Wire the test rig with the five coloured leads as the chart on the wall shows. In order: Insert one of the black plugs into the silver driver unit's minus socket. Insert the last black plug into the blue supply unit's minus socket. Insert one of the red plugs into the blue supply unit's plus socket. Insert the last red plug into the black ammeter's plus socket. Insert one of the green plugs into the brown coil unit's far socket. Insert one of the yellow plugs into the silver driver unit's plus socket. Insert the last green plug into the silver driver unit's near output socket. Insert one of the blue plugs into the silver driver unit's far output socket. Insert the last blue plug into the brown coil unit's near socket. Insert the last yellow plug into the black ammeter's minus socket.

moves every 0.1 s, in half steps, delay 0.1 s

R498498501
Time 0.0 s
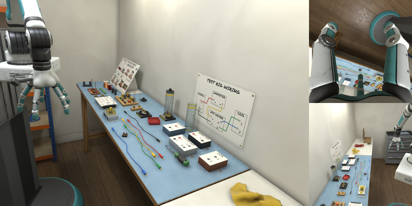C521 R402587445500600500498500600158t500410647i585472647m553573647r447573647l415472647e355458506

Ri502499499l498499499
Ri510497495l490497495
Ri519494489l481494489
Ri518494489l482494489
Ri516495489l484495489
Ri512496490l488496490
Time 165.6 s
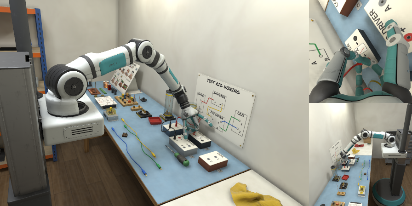C521 R571649531545581463474551582005t500497631i589471645m506505631r485513631l411471645e486535499

R494502499504502502500t500515486m489488488r511492491l499500500
R493502501507502502500t500520478i501500499m486484481r515487485
R493502501505500503500t500521477m485483480
R493504501i500500499r516487485
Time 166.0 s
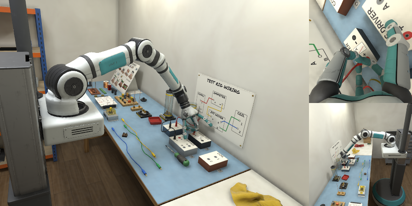C521 R571650532544583465474548583004t500498631i589471645m506505631r484513631l410471645e486534498

R496504498501500502500l501500500
R497506497
R501506494i500500501
R499508496
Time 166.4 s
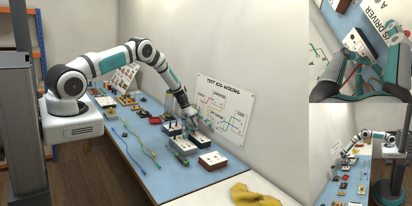C521 R570650532543584466473547584003t500498631i589471644m506506631r485511630l411471645e486533498

R500506497
R500508497
hold
hold
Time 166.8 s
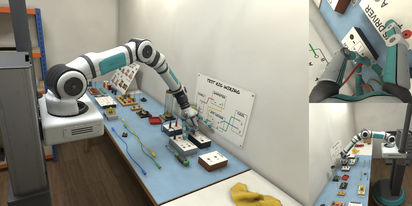C521 R570651532543584467473547584003t500498631i589471645m506505631r485511629l411471645e486534498

R499504496
R499502496
R501500494
R502500493
R501504494
R500506497
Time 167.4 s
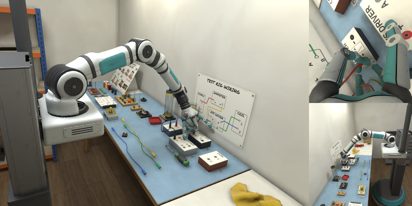C521 R570651532543584466473547584003t500498631i589471645m506505631r485511629l411471645e486534498

R500508497r515489487
R499510496
R501510494
hold
R499510496
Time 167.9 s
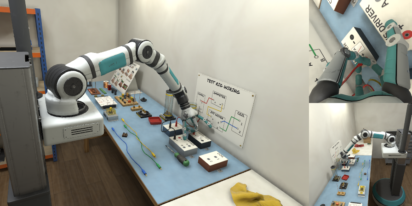C521 R570651532543584467473547584003t500498631i589471645m506505631r485511629l411471645e486535498

hold
R499508496501500502500t500520479m486484482r514491489
R499504496508500509500t500517482m487485485r513493491
R499500496515500518500t500516484m488487487r512494493
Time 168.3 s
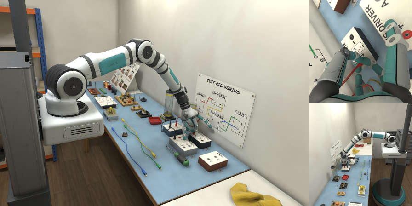C521 R570651532542585467473546584003t500498631i589470645m506505631r485511629l411471645e486535498

R499500496519500523500t500515485r512495493
R499500496521502525500t500514486m489488488r511495494
R499502496521502525500t500514487m489489489r511496494
R500502497521500525500t500513487
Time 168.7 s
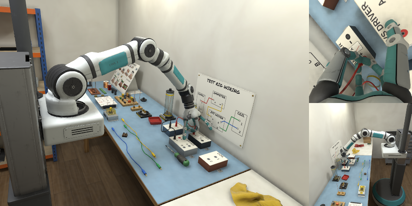C521 R570652532527594479467530590003t500498631i589471645m507505631r485511629l411471645e490532493

R500502497522500526500m489489490
R500502497521500525500t500513488r510497495
R499502496513500515500
Rm489490490
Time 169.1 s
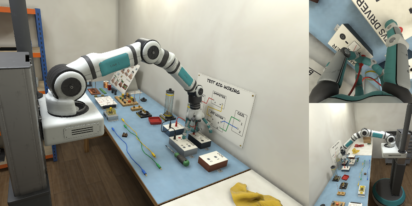C521 R570652533509599494464510593003t500498631i589471645m507505631r485510629l411471645e494533488

hold
hold
Rt500507494m494494495r505498498
Rt500499500m500499500r500499500
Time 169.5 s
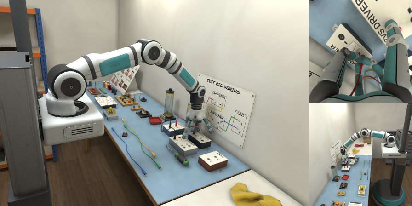C521 R570652533507600496464507593003t500498632i589471645m507505632r485510629l411471645e495534487

Rm500501500r500501500
Rr500501500
R499500498t500500499m500501499r500502500
Rt500499499r500502500
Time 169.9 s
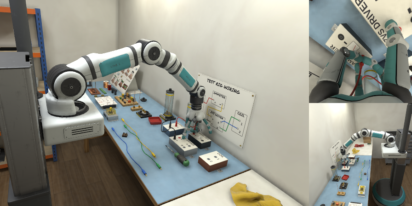C521 R570653533507600496464507593006t500496633i589471645m509506632r484511629l411471645e495534487

Rt500495499i502499499m502504499r498505500l498499499
Rt500489500i512496493m503508500r496511502l488496494
Rt500488501i516495490m503509501r498512503l484495491
Rt500491501i516495489m501506502r500507503l485495490
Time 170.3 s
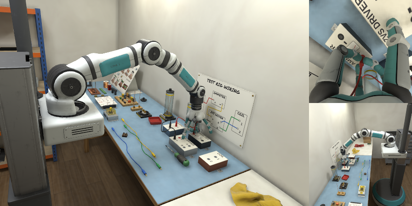C521 R570653533507600495464507593018t500489632i595469642m511511631r482518630l405469642e495534487

Ri512496491m500502501r502502502l488496491
Rt500498500i509497493l491497492
Ri506498495r502498500l493498494
Rr502498500l495499496
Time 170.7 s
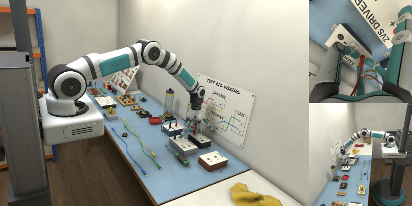C521 R570653533507600495464507593027t500482633i611464631m511515633r483522633l393465634e495534487

Rr502498500l493498494
Ri502499498r502498500l492498493
Rr502498500l491497492
Ri502499498r502497500l490497491
R500488503r502497500
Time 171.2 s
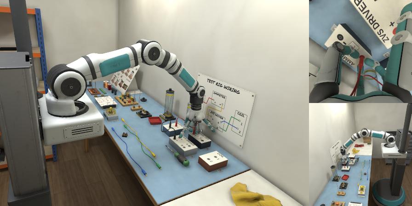C521 R569653533506600495464507593024t500482633i613463629m511515633r486520633l392465634e495534487

R500474513
R500472516t500503500m498497500r502498500l494499494
R502482509t500505500m497496500r503496500l494501495
Rt500505500m497496500r503496500l494501495
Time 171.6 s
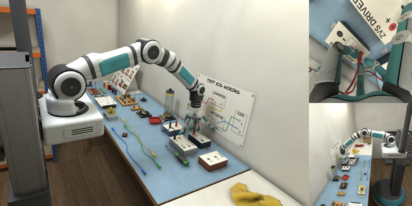C521 R569650535506600495464507593020t500483633i613463629m510514633r488517633l393462634e494533488

Rt500505500m497496500r503496500
Rt500505500m497496500r503496500
Rt500505500m497496500r503496500
Rt500505500m496496500r503496500l492501494
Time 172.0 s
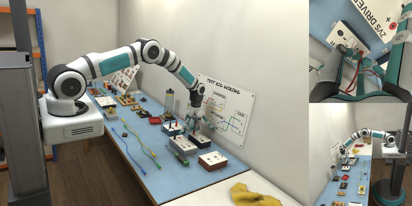C521 R569649535507600495465507593008t500490633i613463629m507509633r491512633l395463635e494533488

Rt500503500m497497500r504495499
Rt500505495i499501501m496496495r503496496l493501495
Rt500511489i496502504m494492490r506492491l496502497
Rt500515485i493502506m491488486r509489487l500503500
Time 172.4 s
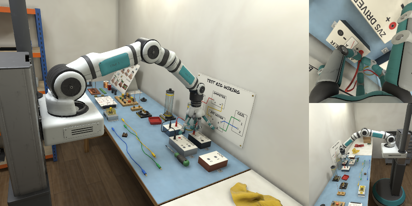C521 R569649535507600495464507593006t500490634i612464630m506508634r492511634l395463635e494533488

Rl504504504
Rt500515486i494502505r510488488l506504504
Ri494502505l506503504
R502500499i494502505l505503504
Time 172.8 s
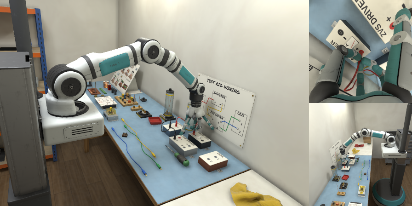C521 R569649535507600495464507593006t500491633i605466636m506508633r491511633l399467639e494533488

R502502499500500500500i494502504l506503504
R502508499
R502516499i499500501m492487488l503501502
R499524498i497501502l503501501
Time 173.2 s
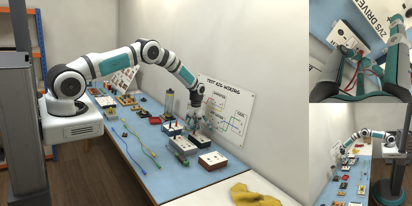C521 R569649535507600495464507593006t500491633i599468641m506508633r492511633l405470643e494533488

R497530500
R499534498i498501501m490488488l502500501
R502536499t500516488i499500500r509488490l503501501
R502536496i499500500l503501501
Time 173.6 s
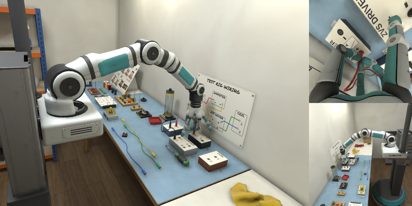C521 R569650535508600496464507593007t500490631i596469642m507508633r492511632l407470644e494534488

R499536496i497501501
R497536497i496501502
Ri496502502
R499536498t500515490i495502502
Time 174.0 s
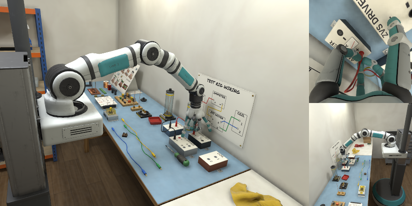C521 R569651535508600496464507593007t500490631i593469643m507509634r492511632l411471645e494535488

hold
hold
R500512500t500508495i501500500m494493494r504493495
R500496500t500501500i502499499m500499500r500499500
R500494500t500499500m501500500r500501500
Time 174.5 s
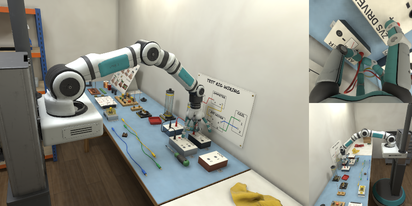C521 R569652535507600496464507593007t500490631i589471645m507509634r492511632l411471645e494535488

R500492500t500500499m500500499r501500500
R499482498t500500499i501500500m499501499r500501500
R499470498t500500499m499501499r499501500
R497460497t500496500m502504500r497503500
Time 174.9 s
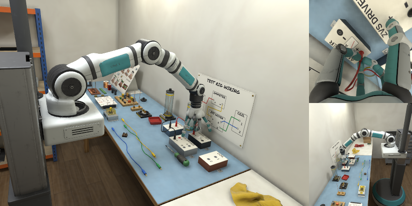C521 R569650535507600495464507593008t500489631i591470644m508509634r493511632l411471645e494533488

R496454495t500497501i509497495m502503500r498501500l490497495
R492440499t500494502i513496492m503505500r497504501l487496492
R487430506t500492501i513496492m504506499r495506500l487496492
R478428511t500489501i512496491m505508499r494508500l487496491
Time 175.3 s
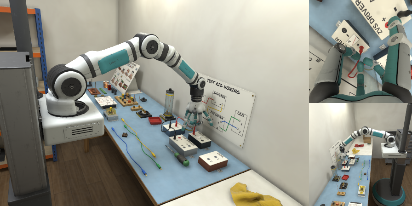C521 R568639536507600495464507593014t500486631i598468641m509512633r490514632l404469641e492526487

R473432512t500488500i510497492m506509499r493509500
R476448509t500488501m507510501r493510503l493497494
R484468506t500489504i504498496m507510504r493510507l494498495
R493486501t500490507m507510508r493510510
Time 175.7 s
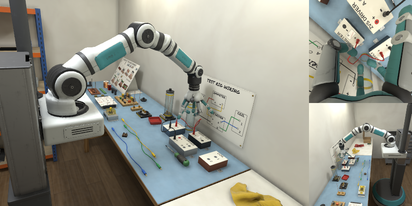C521 R564625538507600495464507593039t500472632i611464631m516521632r483523633l392465633e486517486

R499494498t500489511m506508510r494508510
Rt500489511i501500499m506508510r493510508
Rt500492507m505507507r495506505
Rr498503502
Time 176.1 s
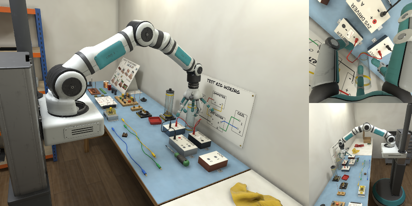C521 R563624539507600495464507593067t500459644i612463630m524533643r475535644l387464629e486516486

hold
Rt500499500
hold
R496494493t500502499m499499500r501498500
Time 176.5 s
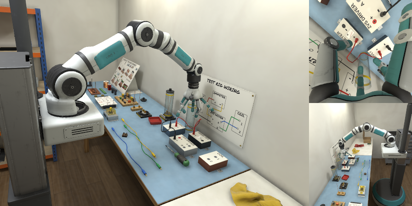C521 R563624539507600495464507593076t500455646i613464629m527537646r473538646l387464629e486516486

R484478474t500506495m497496496r503496497
R468460456500498500500t500509492m495493492r505493493
R440452443500496500500t500510489m494491489r506491490
R413452442498492501500t500509491m494491490r506491489
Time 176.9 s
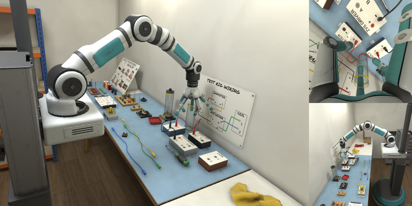C521 R559619534507600495463507593065t500460642i613464629m524533643r476534644l387464629e483509483

R396460454498488501500t500503496m498496494r503496494
R390472472498488501500t500501499m498497497r502497496
R385488497497486503500r501498499
R385500518497486503500t500501498
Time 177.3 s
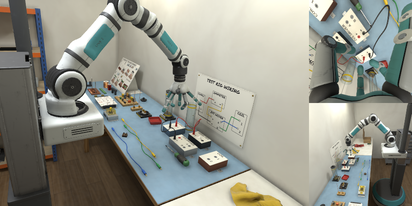C521 R538611525508600495456507590048t500467634i613464629m519525633r481526634l387464629e468491475

R389510535498484501500t500502498r501499499
R392516546500484503500t500502499m499499499r501499499
R395520552500484503500t500502500i498501502m497496497r503497497l502500502
R396520553498482501500t500499500i501500500m499500500r501500500l500499500
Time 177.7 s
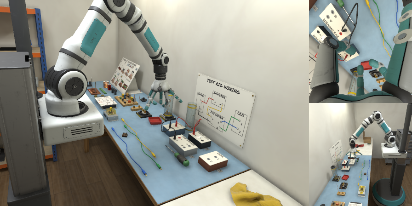C521 R513613532508600495446508584045t500469633i613464629m518524633r482524633l387464629e457486476

R397520552498482501500t500501500i500499500m499499500r501499500l501500500
R399526551500484503500t500505497i496501503m498497498r502497498l502501502
R405542548500484503500t500501500i499500500m501501501r499501501l499500499
R415562545500486503500i501500499m501502501
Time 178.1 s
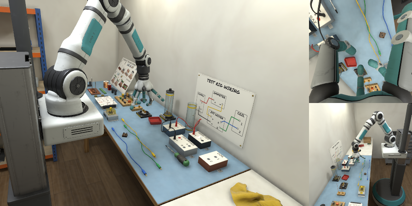C521 R490618544508600494435509576041t500470632i612463630m516523632r484523632l389464630e449486483

R431580539500486503500
R446594535500488503500
R459604529501490502500
R467602523501490502500
